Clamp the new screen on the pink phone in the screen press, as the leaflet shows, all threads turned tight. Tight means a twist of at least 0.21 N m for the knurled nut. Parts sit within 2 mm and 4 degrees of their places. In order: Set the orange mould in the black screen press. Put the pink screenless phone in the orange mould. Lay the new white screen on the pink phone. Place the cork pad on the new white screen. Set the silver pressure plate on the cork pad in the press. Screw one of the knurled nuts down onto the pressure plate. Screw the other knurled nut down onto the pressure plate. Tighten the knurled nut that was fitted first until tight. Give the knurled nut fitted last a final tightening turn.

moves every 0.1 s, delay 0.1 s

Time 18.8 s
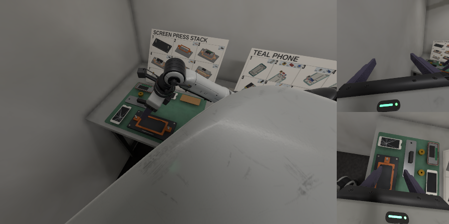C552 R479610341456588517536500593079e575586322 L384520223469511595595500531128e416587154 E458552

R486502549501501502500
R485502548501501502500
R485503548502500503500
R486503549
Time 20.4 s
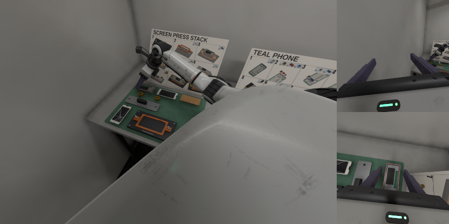C554 R461618393450584520537500593079e549577330 L382519221469511595595500531128e414586151 E458552

R500504500500500500492
R500508500
R500510499
R500508500
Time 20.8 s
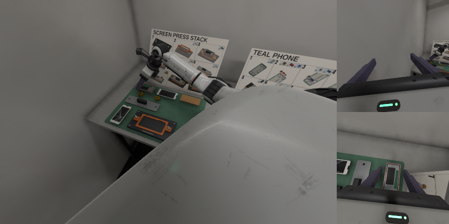C554 R461620393450584520537500593079e549577329 L382519221469511595595500531128e414586151 E458552

R500505500
hold
R501500500
hold
hold
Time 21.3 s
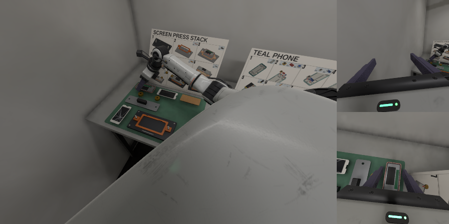C554 R461622393450584520537500593071e549578329 L382519221469511595595500531128e414586151 E458552

hold
R500500500500500500495
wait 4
R500500500500500500495
hold
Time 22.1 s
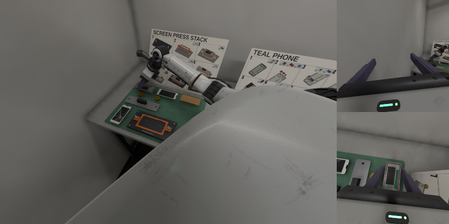C554 R461622393450584520537500593061e549578329 L382519221469511595595500531128e414586151 E458552

R500500500500500500495
hold
R500500500500500500495
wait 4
R500489500
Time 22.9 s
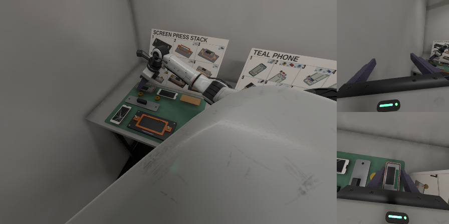C554 R461622393450584520537500593058e549578329 L382519221469511595595500531128e414586151 E458552

R500478499
R501468492
R504467483
R508478472
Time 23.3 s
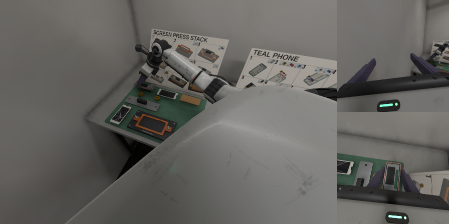C554 R461611391450584521537500593058e551576331 L382519221469511595595500531128e414586151 E458552

R510492461e521511491
R510499456
R511501456
R511501456
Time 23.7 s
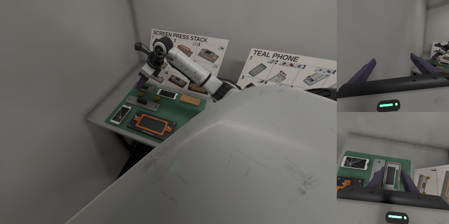C554 R465608374450584521537499593058e562581326 L382519221469511595595500531128e414586151 E458552

R511501456
R510501455
R511501455e515509488
R511502455
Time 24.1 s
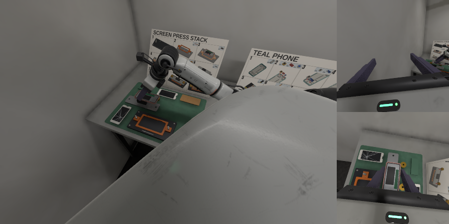C554 R470608354450584521537499593058e570584321 L382520221469511595595500531128e414586151 E458552

R510501456
R510501456
R510503458
R509511465
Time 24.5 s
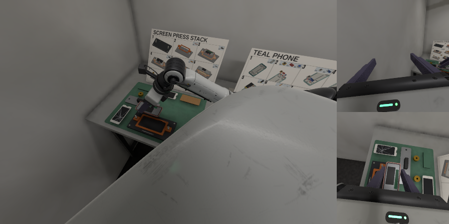C554 R474608337450584521537499593058e575586317 L382519221469511595595500531128e414586151 E458552

R506520474
R503522486
R501518496
R501510500
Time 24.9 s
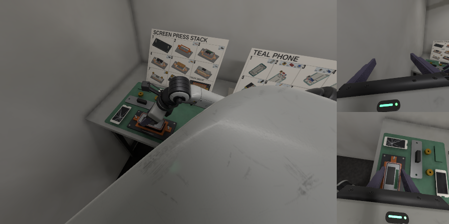C554 R477616325450584520537500593058e580589311 L382519221469511595595500531128e414586151 E458552

R500504501
hold
R500499500
hold
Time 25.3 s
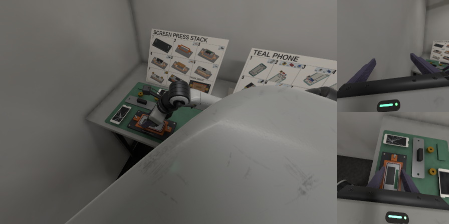C554 R477618326450584520537500593058e581589311 L382519221469511595595500531128e414586151 E458552

hold
R500500500
R500501500
R500503499
R500504499
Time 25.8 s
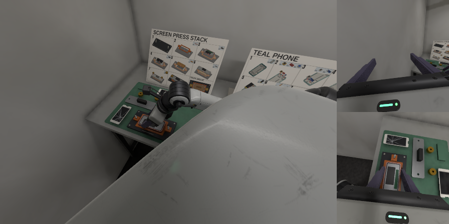C554 R477618325450584520537500593058e581589310 L382519221469511595595500531128e414586151 E458552

R500505500
R500504500
hold
hold
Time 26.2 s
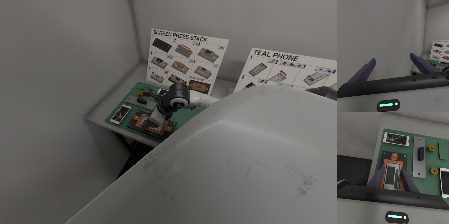C554 R477620325450584520537500593058e581590310 L382519221469511595595500531128e414586151 E458552

R500500500500501500510
R500500500500501500508
hold
hold
hold
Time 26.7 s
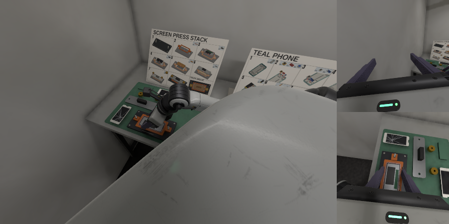C554 R477620325450584521538500593066e581590310 L382519221469511595595500531128e414586151 E458552

hold
R500490500
R501479502500499499509
R504474510
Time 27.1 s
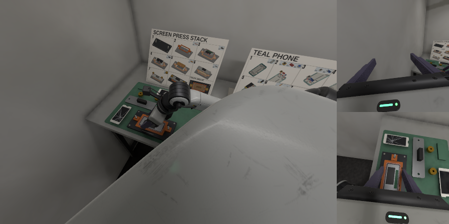C554 R477617325450584520538500593066e581589310 L382519221469511595595500531128e414586151 E458552

R509476521499500499500
R514487533499500499500e509486509
R517498541
R518503543499500499500
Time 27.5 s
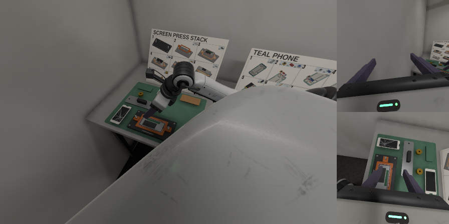C554 R482609337451585520537500593075e581584316 L382519221469511595595500531128e414586151 E458552

R518504544
R518504544500500499500
R519504544500500498500
R519503544
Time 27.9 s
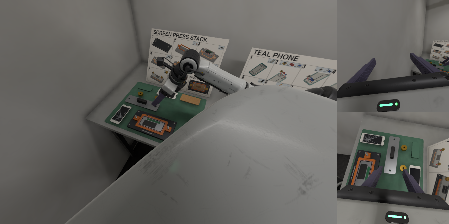C554 R490611356452586518537501593075e588578317 L382519221469511595595500531128e414586151 E458552

R518504543e500494504
R517508540500500499500e497498503
R514512534
R509515521
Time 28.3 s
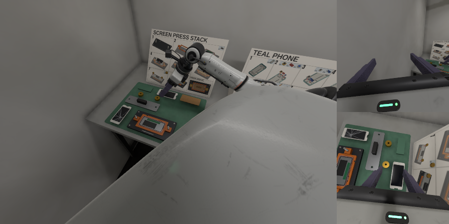C552 R501615378454587517536501593075e590576322 L384520223470511595595500531128e416587154 E458552

R504514509
R501509502501501499500
R500503501
hold
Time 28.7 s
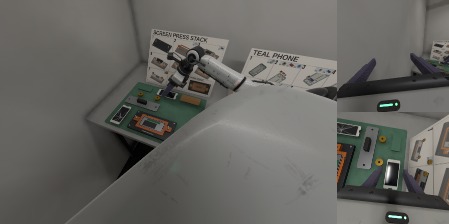C552 R502619380454587518537500593075e590577322 L384520223470511595595500531128e416587154 E458552

hold
R500505500500500500492
R500509500
R500510500
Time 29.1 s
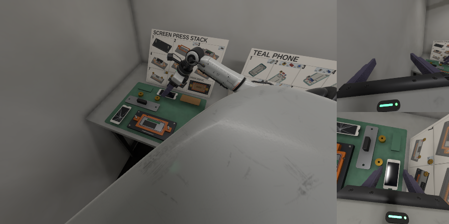C554 R499621378454587518537500593075e587576319 L382519221469511595595500531128e414586151 E458552

R500508500
hold
hold
R500500500
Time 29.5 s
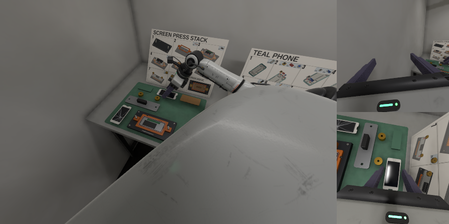C554 R499623378454587518537500593067e587577318 L382519221469511595595500531128e414586151 E458552

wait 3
R500500500500500500496
hold
hold
R500500500500500500496
hold
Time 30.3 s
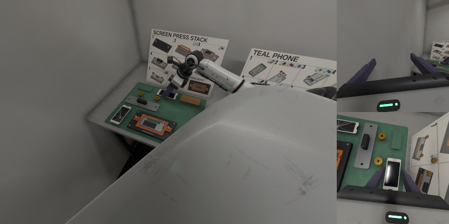C554 R499623378454587518537500593059e587577319 L382519221469511595595500531128e414586151 E458552

R500500500500500500496
hold
R500500500500500500496
hold
R500500500500500500496
hold
R500500500500500500505
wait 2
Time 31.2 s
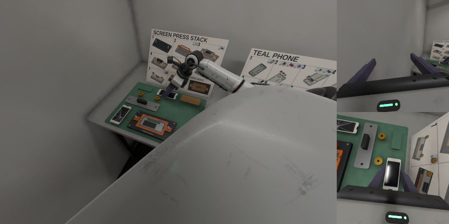C554 R499623378454587518537500593054e587577319 L382519221469511595595500531128e414586151 E458552

R500489500
R500477499
R498469493
R495468484
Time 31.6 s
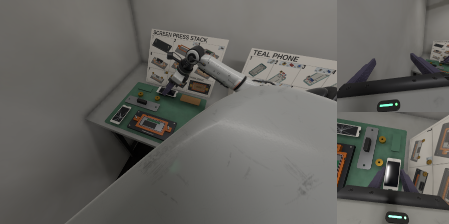C554 R499614377454587518537500593054e588574320 L382519221469511595595500531128e414586151 E458552

R491479473e502499500
R488492464
R486499460
R486501459
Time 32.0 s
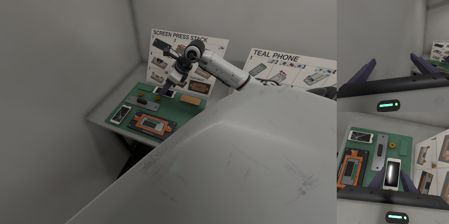C554 R494608362454587519537499593054e589574319 L382519221469511595595500531128e414586151 E458552

R486502459
R486501459
R487501459
R486501459e488514496
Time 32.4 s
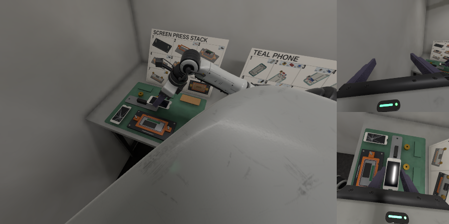C554 R488609344454587519537499593054e587578318 L382519221469511595595500531128e414586151 E458552

R486501459e485516496
R487502461e484515496
R489509466
R491517473
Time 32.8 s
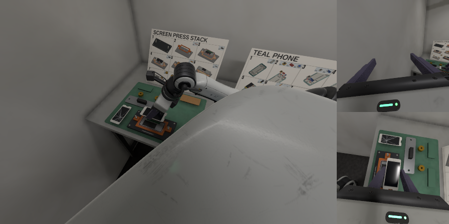C554 R483610329454587519537499593054e582583316 L382519221469511595595500531128e414586151 E458552

R495520485
R499518496
R500511500
R500504500
